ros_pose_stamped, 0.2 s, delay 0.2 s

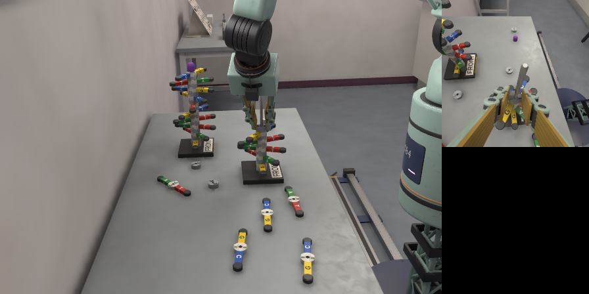R 566 -59 179, -13 -53 -84, -97 25 0, 29. Camera 678 1141 645, 1 -91 -41, -100 1 -4
pose: {position: {x: 0.5660, y: -0.0587, z: 0.1785}, orientation: {x: 0.588, y: -0.757, z: 0.176, w: 0.224}}
gripper: {position: 0.0291}

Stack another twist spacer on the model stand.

pose: {position: {x: 0.5658, y: -0.0587, z: 0.1784}, orientation: {x: 0.588, y: -0.757, z: 0.175, w: 0.223}}
gripper: {position: 0.0504}
